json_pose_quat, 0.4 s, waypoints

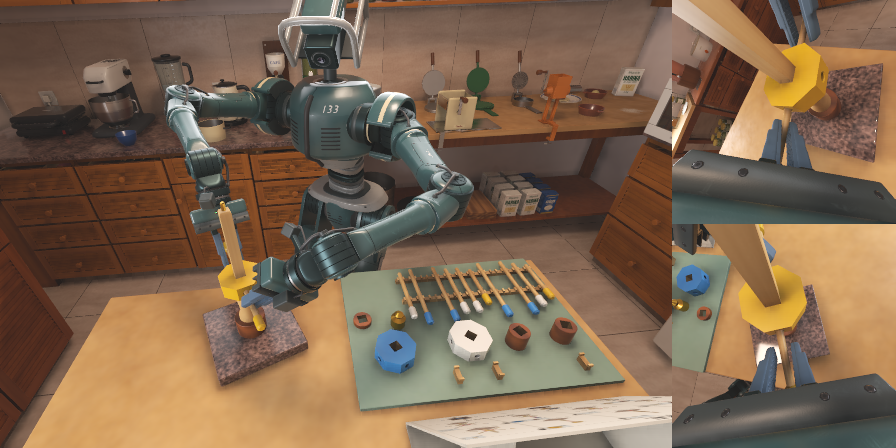R 552 88 175, 23 42 -88, 87 -49 0, 21. L 620 212 175, 29 -72 -63, -63 35 -70, 9. Base. Camera 905 604 655, -68 -47 -56, -55 83 -3
{"right": {"position": [0.552, 0.088, 0.175], "rotation": [0.125, -0.837, -0.488, -0.213], "gripper": 0.021}, "left": {"position": [0.620, 0.212, 0.175], "rotation": [0.015, 0.372, -0.823, 0.430], "gripper": 0.009}, "base": [0.000, 0.000, 0.000]}

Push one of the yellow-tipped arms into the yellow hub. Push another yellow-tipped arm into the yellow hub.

{"left": {"position": [0.620, 0.213, 0.175], "rotation": [0.014, 0.372, -0.823, 0.429], "gripper": 0.023}}
